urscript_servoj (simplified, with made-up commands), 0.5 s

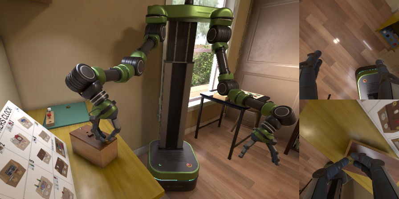R joints 24 53 42 39 -106 79, 702 -418 934, 1 0 -100, -9 -100 0, 6, tips 0 -9 143, 12 11 145, -12 17 146. L joints 16 22 68 41 -100 58, 613 282 767, 22 -6 -97, -25 -97 0, 126, tips 0 75 145, 12 -74 147, -12 -74 147. Torso joints 615. Base. Camera 1159 -273 1258, -94 2 -34, 1 100 3
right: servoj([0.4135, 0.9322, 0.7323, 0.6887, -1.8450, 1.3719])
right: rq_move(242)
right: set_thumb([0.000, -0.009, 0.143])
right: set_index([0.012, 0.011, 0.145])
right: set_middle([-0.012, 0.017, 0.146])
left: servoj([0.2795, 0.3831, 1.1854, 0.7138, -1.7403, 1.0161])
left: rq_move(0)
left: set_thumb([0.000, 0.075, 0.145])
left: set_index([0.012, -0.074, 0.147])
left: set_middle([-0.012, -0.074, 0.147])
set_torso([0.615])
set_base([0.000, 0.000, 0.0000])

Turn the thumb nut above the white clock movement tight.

right: servoj([0.4176, 0.7592, 1.0490, 0.6647, -1.5759, 1.9392])
right: rq_move(255)
right: set_thumb([0.000, 0.010, 0.132])
right: set_index([0.012, -0.006, 0.138])
right: set_middle([-0.012, -0.002, 0.138])
set_base([0.000, 0.000, 0.0002])
